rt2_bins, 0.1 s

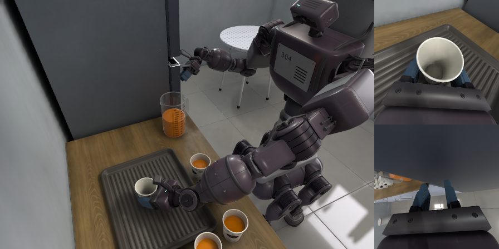R 450 -439 112, 79 30 -53, 3 -89 -46, 34. L 840 148 55, 66 -67 -35, -71 -70 0, 62. Camera 916 635 777, -32 -69 -65, -91 41 0

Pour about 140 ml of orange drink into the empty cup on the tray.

0 128 140 114 123 121 127 164 128 128 128 128 128 128 88
